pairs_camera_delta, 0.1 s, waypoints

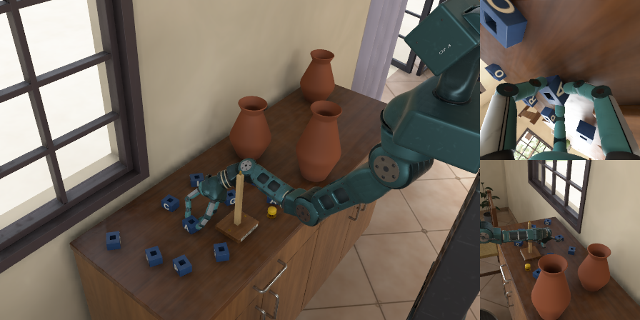R -140 196 1482, -48 86 20, 86 51 -11, 39, tips 0 -33 153, 14 8 148, -30 17 153. Base. Camera 1094, 5 -79 -61

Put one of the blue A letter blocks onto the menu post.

position x=+0 y=+2 z=+1 rotation rx=+0.0 ry=+0.1 rz=-0.2 grip=-39 thumb thumb_x=+0 thumb_y=+22 thumb_z=-8 index index_x=-10 index_y=-6 index_z=-6 middle middle_x=+27 middle_y=-16 middle_z=-12 | base forward=+0 left=+0 turn_left=+0.0
